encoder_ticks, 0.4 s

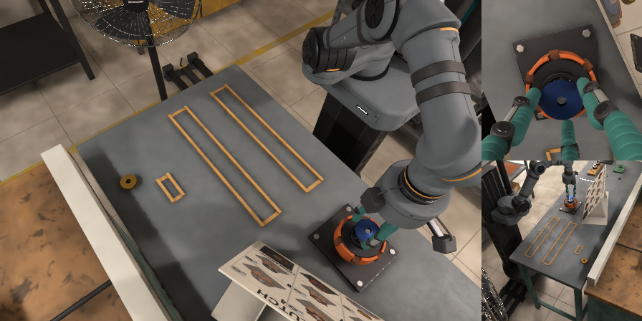R joints 6 -67 31 79 -24 83 96, 421 338 117, 0 0 -100, 86 51 0, 52. Torso joints 707. Base. Camera 787 338 752, -34 -39 -85, -79 62 3
2121,1290,2406,2945,1776,2989,3141,52,707,0,0,2048

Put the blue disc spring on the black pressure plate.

2140,1268,2420,2968,1795,2936,3163,44,707,0,0,2048
